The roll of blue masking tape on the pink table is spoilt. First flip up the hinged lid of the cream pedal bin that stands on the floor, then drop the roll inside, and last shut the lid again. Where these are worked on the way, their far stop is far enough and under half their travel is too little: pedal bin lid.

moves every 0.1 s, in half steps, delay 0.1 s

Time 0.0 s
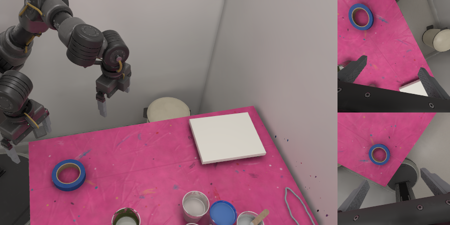C550 R421700383500600500450500413110e346632373 L473700426500600500550500587110e423642465

hold
R491500489 L502512511503502501500
R480500472 L505530527504506502500e511500529
R466500453 L510554546508510505500e520504547
R456498438 L511570564510514505497e531512554
R456498438 L515584573513518506500e539520556
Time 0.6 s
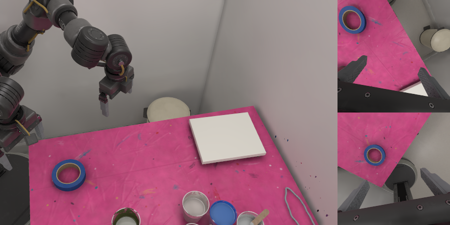C550 R416701376500600500450500413110e342630370 L475708433498600504555498584107e425642470

R465500451 L514588576513518506500e541528555
R479500471 L514588576512518504500
R490500487 L514590576514516503500
L514588576514516503500
L513588577514516503496
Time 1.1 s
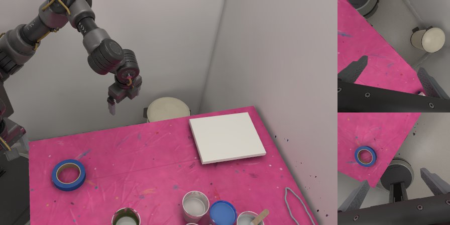C550 R409700367500600500450500413110e335628364 L479732452495598517567491573107e436650483

L512586575514516500500
L512588575513516499500
L510590576513514499500
L509590575513514499500
L509588572515514498500
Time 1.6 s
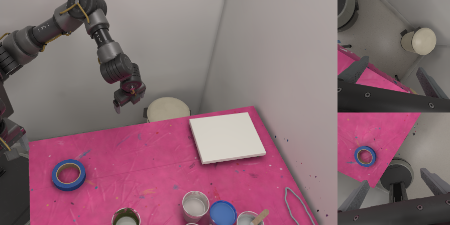C550 R409700367500600500450500413110e335628364 L482755472498596529577483562103e446662494

L509588572514514496497
L508590573513514494500
L506590574513514494496
L506590574513512494500
L505590572512512493500
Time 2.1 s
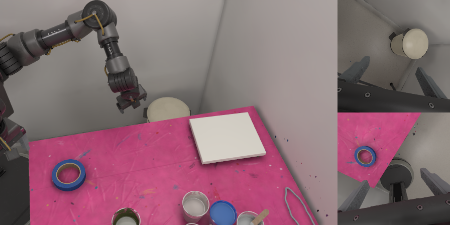C550 R409700367500600500450500413110e335628364 L484781493506591541583472548099e455682506

L505590572514512492500
L503590573513512490497
L502592572513512490500
L501592570511512488500
L503590569513512487500e502588537
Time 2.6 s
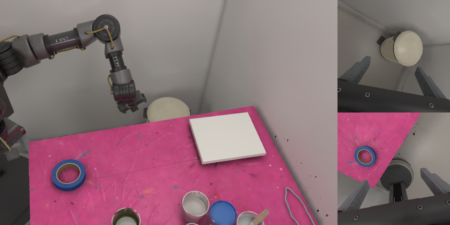C550 R409700367500600500450500413110e335628364 L485805512518584550585461535096e458702514

L502590567512512485500e494598546
Re500502500 L500590568510512486500e485600552
L498592569509512485497e477598550
R500498500 L498592569510512482500e473592547
L497590568510510482500e468592539
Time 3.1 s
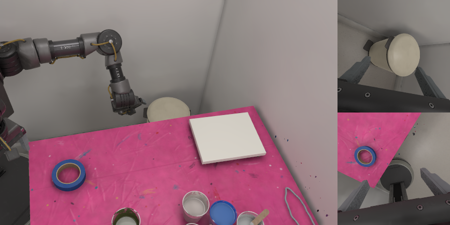C550 R409700367500600500450500413110e335628364 L485827529532576556583449522093e456722524

L496590566510510482500e463586539
L496592566509510480500e459582537
L495590564509512480500e459576533
L496584561509510480497e465568519
L495572553507508484500e473558505
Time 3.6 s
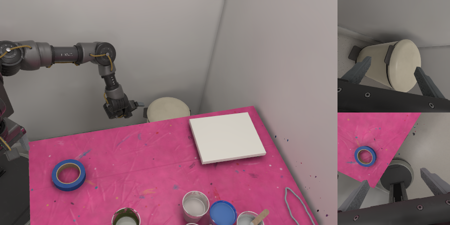C550 R409700367500600500450500413110e335628364 L484853548550562560574433508090e445748533

L497556537504508488500e480544498
L498534520502506492500e488530496
hold
L502502499
hold
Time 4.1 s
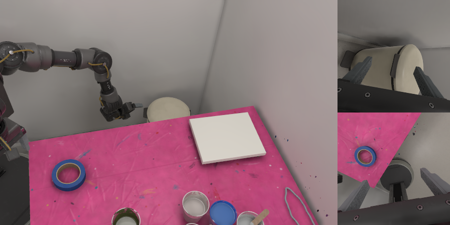C550 R409700367500600500450500413110e335628364 L483861554556558559569428504090e442755533

hold
L511504503
L530512510
L543518513
L552518515e497524483
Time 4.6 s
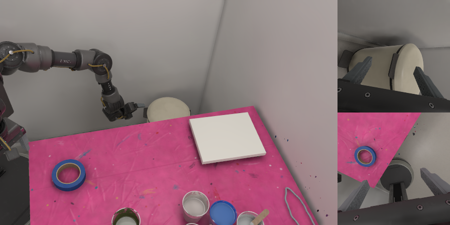C550 R409700367500600500450500413110e335628364 L489863555556558559569428504090e442757530

L554518516498498501500e494526483
L553518517
L552516515
L552510515
L540486511
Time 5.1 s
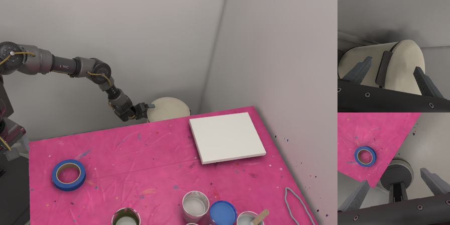C550 R409700367500600500450500413110e335628364 L501867559555558559570429505090e441764525

L521454503497502499500
L512426500497504499500
L516410499
L523404500498504497500
L533398500496506498500
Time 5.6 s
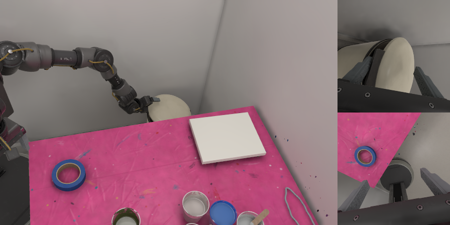C550 R409700367500600500450500413110e335628364 L507852560556559557570429505090e444753532

L543394501496506498500
L552394500498504497500
L559398496498504497500
L564402493498504497494
L572408491500504496500
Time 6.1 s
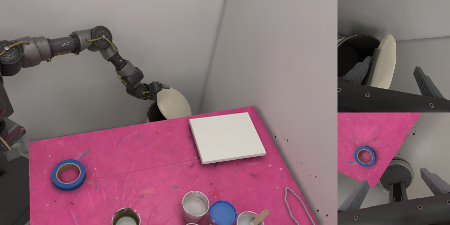C550 R409700367500600500450500413110e335628364 L519826560560560553569428504090e442734544

L575416488500504496476
L581428490500504496500
L584444495500504496480
L579460498499502494500
L568474500500502496492
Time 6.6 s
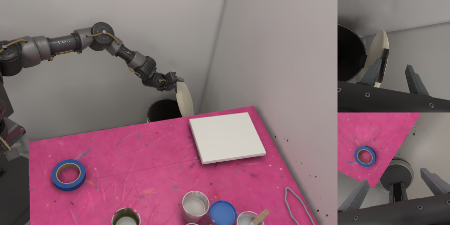C550 R409700367500600500450500413110e335628364 L540808558564558550567426502050e446729541

L558484499501502497500
L554488499502502496500
L547490499
L540492501501500497500
L528492499
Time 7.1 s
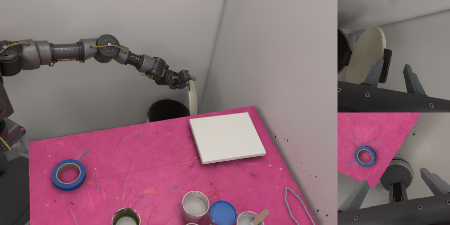C550 R409700367500600500450500413110e335628364 L554804558566557550565424501044e453733527

hold
hold
hold
L497500502499500498504
L478494499
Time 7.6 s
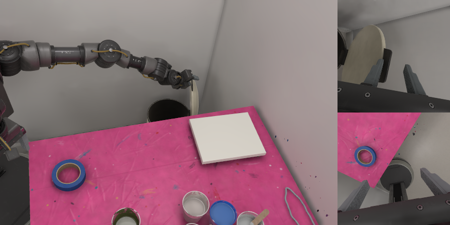C550 R409700367500600500450500413110e335628364 L557803558566556550564423501048e454736523

L454484498500500500505e474450572
L427472489499500503500e458438595
L410464473499502506500e449442593
L413458451497504511500e457448571
L424456432496504517500
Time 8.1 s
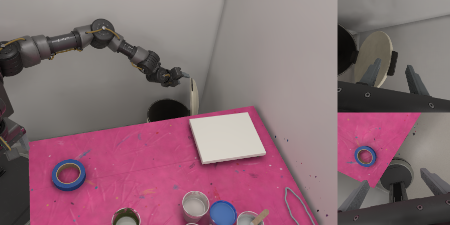C550 R409700367500600500450500413110e335628364 L541797554565558549566425501053e446724540

L438454416495504522500
L447454411496504524503
L449452407496504524500
L448452405495504526500
L448450405495502526500e534454448
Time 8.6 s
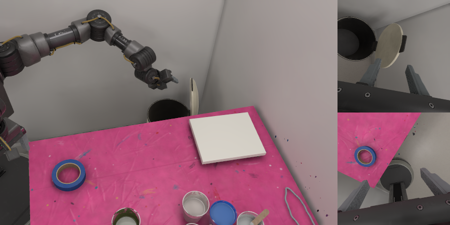C550 R409700367500600500450500413110e335628364 L524784529554573543580440500053e446715541

L449452407495502526503e533428439
L447452403495504526503e527404434
L446452409497504525500e519400432
L443452408496504524500e513406430
L441454409496506524500e506416435
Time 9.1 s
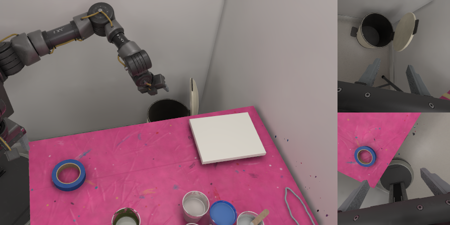C550 R409700367500600500450500413110e335628364 L510773506539584537591458499056e452694525

L437458407495508522500e500420436
L437460407494508520500e495424435
L436462408494510520500e490428438
L433464407494510520500e487436442
L430468410493512519500e489452452
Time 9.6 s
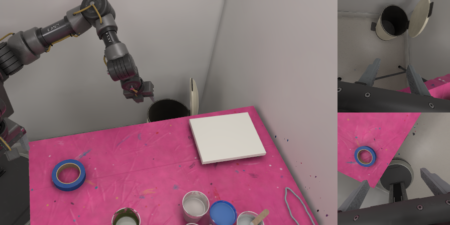C550 R409700367500600500450500413110e335628364 L496764484528591531596473493056e451678512

L430470410492512517500e491464459
L428472411492514517500e487458456
L425474410491514515500e482454452
L422476409490516514500e482462457
L422478409490516514500e487472461
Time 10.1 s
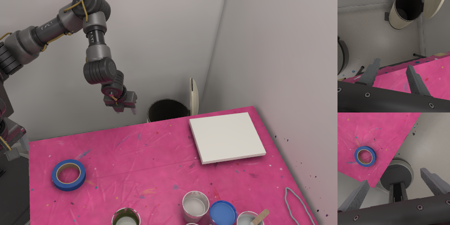C550 R409700367500600500450500413110e335628364 L475756459518596521597486481056e447664498

L422482412490518514500e490478461
L420484413489518512500
L417484413487518510500
L416486414489520509500
L417488415489520509500
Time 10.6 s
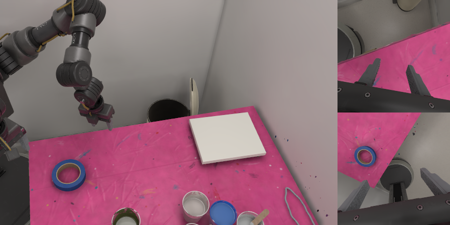C550 R409700367500600500450500413110e335628364 L456752439512599510594492468056e445661490

L415490416488520507500
L414490415486520508500
L415490416486520508500
L419488419488518507500
L421490422488518507500
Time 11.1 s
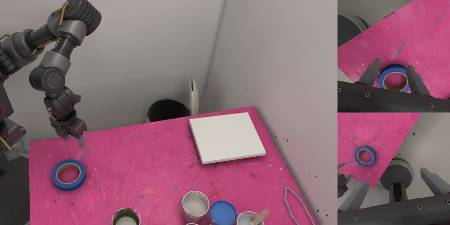C550 R409700367500600500450500413110e335628364 L433749415506600497587493451056e442658474

L438492438491514508500e486494459
L454494456494510506500
L477496479497506502500
hold
L500500500
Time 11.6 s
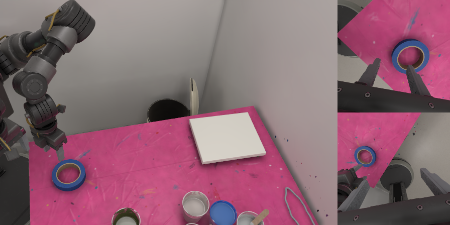C550 R409700367500600500450500413110e335628364 L423748406502600493583494444056e440657467

hold
L499502498
L501516497
L504532495500500500497
L506552494
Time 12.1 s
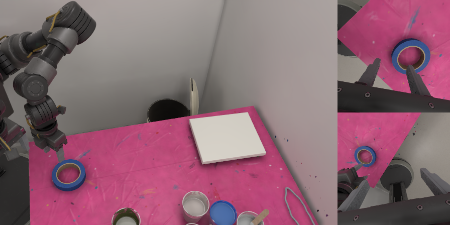C550 R409700367500600500450500413110e335628364 L423750405502600492583494444056e440658467

L507564493
L506562494498500501496
L504552495498500501493
L501540497
L499530498
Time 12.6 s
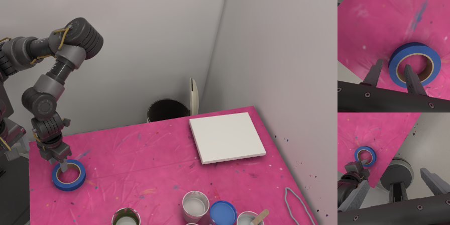C550 R409700367500600500450500413110e335628364 L424764404501600492583495444046e446668461

L499518498
hold
hold
L500498500500500500460
L500498500500500500460
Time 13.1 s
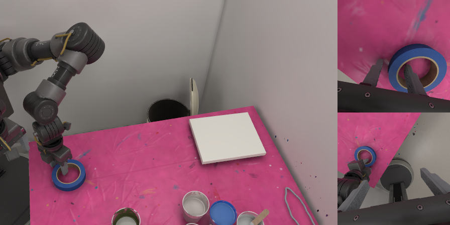C550 R409700367500600500450500413110e335628364 L424768403501600492583494444046e447671459

L500500500500500500460
L500500500500500500468
hold
hold
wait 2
L500476500e487476506
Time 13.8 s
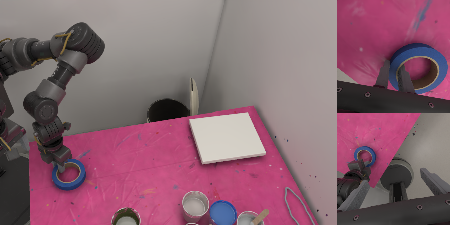C550 R409700367500600500450500413110e335628364 L424768403501600492583495444018e447671459

L501448502502500499500
L508420509502496499500
L519408523503492501500
L541424547506482501500
L561452568507472500500
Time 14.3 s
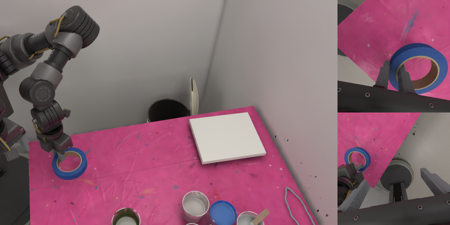C550 R409700367500600500450500413110e335628364 L427751407501600493585496448018e443661466

L574476581510464501500e505492577
L577488586510462501500e506498574
L577494586510462501500e506504570
L577494586510462501500e506508567
L578494588510462501500e505508561
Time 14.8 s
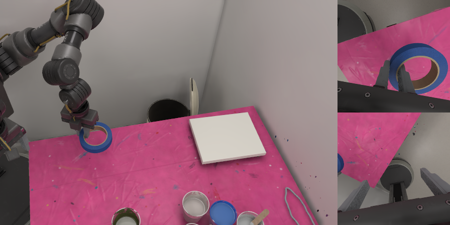C550 R409700367500600500450500413110e335628364 L446746428500600502597500477018e444659486

L577494586510462501500e503508554
L576500587509464499500e496500547
L572506589509466499500e490496541
L570512590508468497500e496504538
L569518591508470495500e503516538
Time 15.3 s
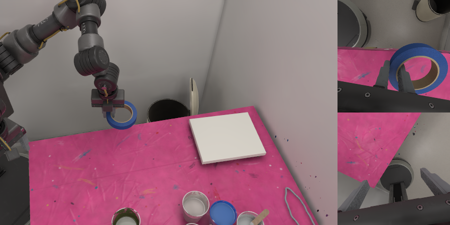C550 R409700367500600500450500413110e335628364 L466746451497600509599502510018e444661500

L567528593508472495500e508524540
L563534593507474493500e510528539
L557542592507478493500e509532541
L553548589506480491500e510536539
L551554589506484491500e510544546
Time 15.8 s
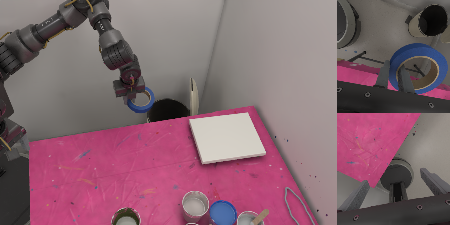C550 R409700367500600500450500413110e335628364 L483756477499599514594496535018e446669513

L548556588505486490500
L543562588505488490500
L540566586507490489500
L537570583506492487500
L535574582506492487500e502560548
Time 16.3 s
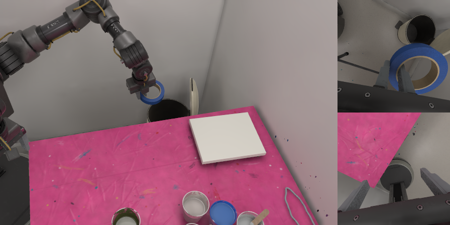C550 R409700367500600500450500413110e335628364 L493770498504598518589488544018e448679522

L532578581503494486500e500576557
L531578580503496486500e495582557
L529578581505498485500e492586555
L529578581506498487500e489584547
L529578581506496487500e486580542
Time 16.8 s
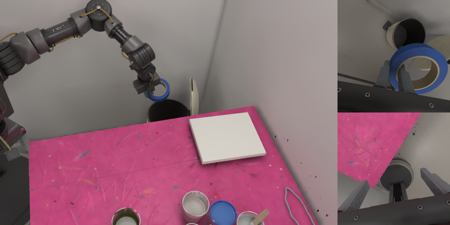C550 R409700367500600500450500413110e335628364 L501791519514597522585477547018e448698535

L531578580505496485500e486572535
L530578578505496485500e484564531
L529580576503496486500e486558523
L528586572503496486500
L529590562505498485500
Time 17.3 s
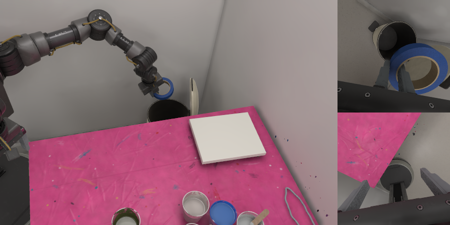C550 R409700367500600500450500413110e335628364 L509812539522594526580467550018e445716543

L527596551505498485500
L525602541504498488500
L525606529504498488500
L523608518504498488500
L518608510504498488500
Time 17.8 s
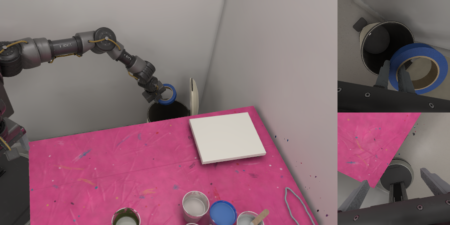C550 R409700367500600500450500413110e335628364 L516841552531590530575457551017e448736534

L514602500503498489500
L512584497502498492500
L510562496500498493540
L505532497501500494540
L501512497501500497536
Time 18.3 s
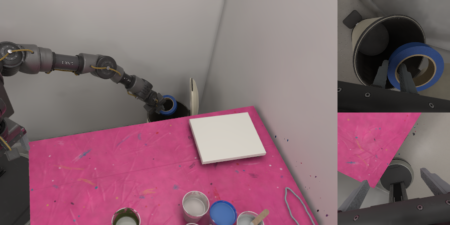C550 R409700367500600500450500413110e335628364 L519860552536587532571452551037e448756522

hold
hold
hold
hold
hold
L500476500508504497504
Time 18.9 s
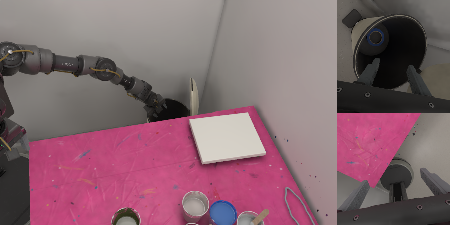C550 R409700367500600500450500413110e335628364 L519860552537587532571451551059e448756522

L501448502515510493511
L504414502520514487500
L507396503525516487508
L515386502528518485500
L525388503528518485506
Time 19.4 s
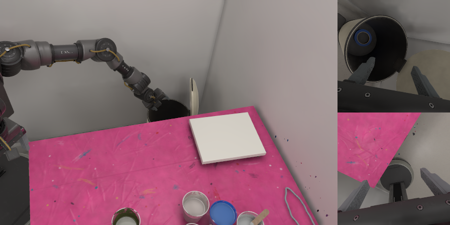C550 R409700367500600500450500413110e335628364 L520841552548578541570438535078e448741533

L540390503527518486500
L556394503527516486503
L572404502525514487500
L580420504521512489500
L585446511516510492500
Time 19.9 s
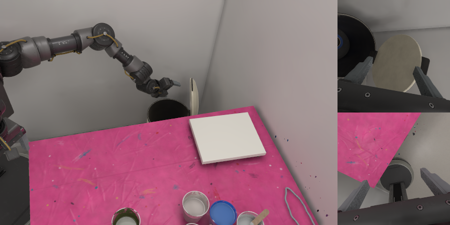C550 R409700367500600500450500413110e335628364 L533814553563560549565425509087e446729540

L578474520512508493500
L564504526
L546524528503502498503
L522534524
L499534517500500500496
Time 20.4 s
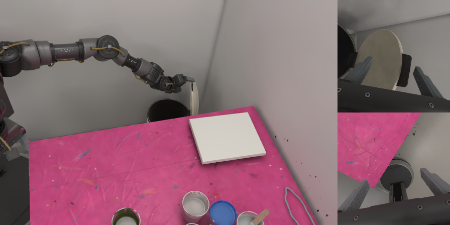C550 R409700367500600500450500413110e335628364 L550812559568554550563422500090e452734529

L473528514
L454524510499500503476
L445520506499498506500
L442518501498498508472
L436512500500498507500
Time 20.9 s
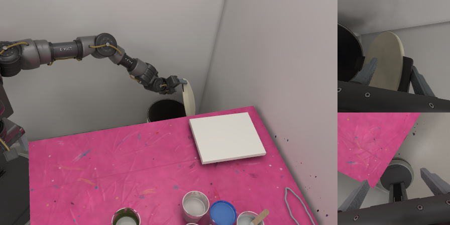C550 R409700367500600500450500413110e335628364 L539818561566555551564423501053e448734536

L423512498500498507491
L412526496500496507500
L412550496501494506513
L418574497501494506500
L429588499500496504529e504536483
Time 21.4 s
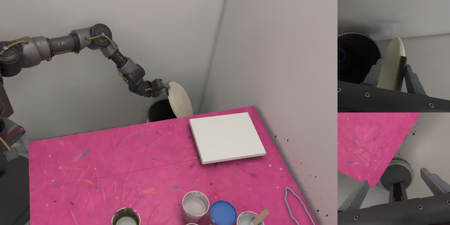C550 R409700367500600500450500413110e335628364 L518828560561558553568426502057e442734544

L441594499502494503500
L451596500504494502515
L464594499504494502500
L475588501504494502500
L481578500502494503500
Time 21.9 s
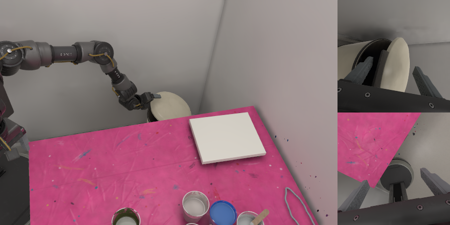C550 R409700367500600500450500413110e335628364 L507852560557558558569428504086e444751534

L487562501501496502500
L493544500
L497528499502498499500
L499518498
L499510498
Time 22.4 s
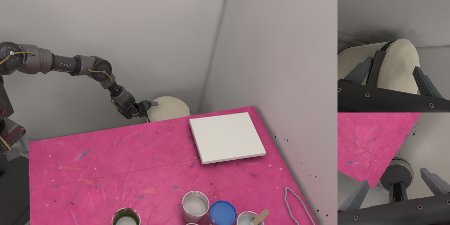C550 R409700367500600500450500413110e335628364 L505864560556557560569428505086e442763526

L500506500
L500506500
L502506499
L502506499
L500506500
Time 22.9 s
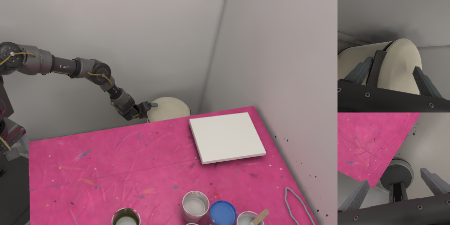C550 R409700367500600500450500413110e335628364 L505866560556557560569428505086e441765524

L500506500
L500508500
L500506500
hold
L500500500
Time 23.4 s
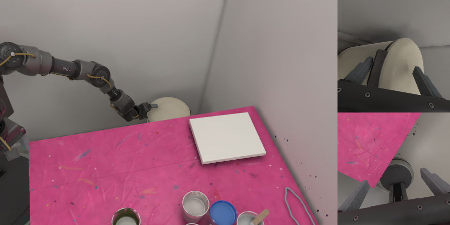C550 R409700367500600500450500413110e335628364 L505867560556557560569428505086e441767523

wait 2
L477500500501500502503e503488508
L453498501499500503509
L433484499497500511500
L430468497498500520514
L444452493497500530500
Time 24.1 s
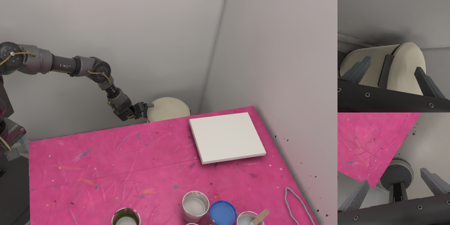C550 R409700367500600500450500413110e335628364 L494865560553561560573432505101e441758532

L463442490496500535506
L478440490496500535500
L481442493498500534503
L484454493499500529500e507458512
L488468496499500522500e508472502
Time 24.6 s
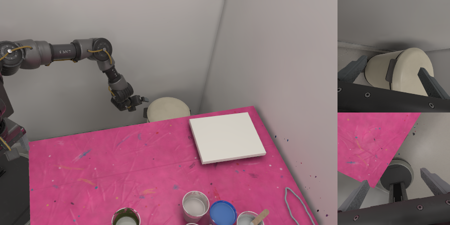C550 R409700367500600500450500413110e335628364 L486852558535574558588453506110e442744540

L493484497
hold
hold
hold
L500498500
hold
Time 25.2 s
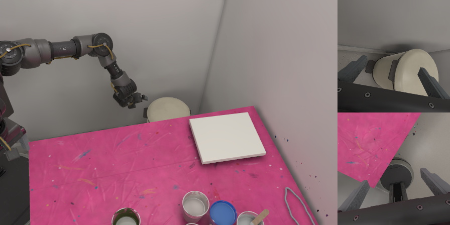C550 R409700367500600500450500413110e335628364 L484848557528577558592462506110e443740541

hold
hold
hold
hold
L500500500
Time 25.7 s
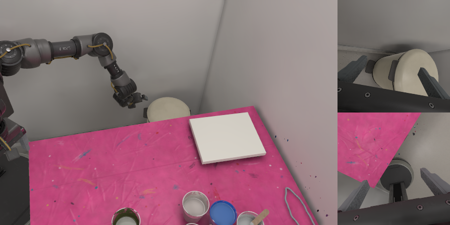C550 R409700367500600500450500413110e335628364 L484848558528577558592462506110e443740541

hold
hold
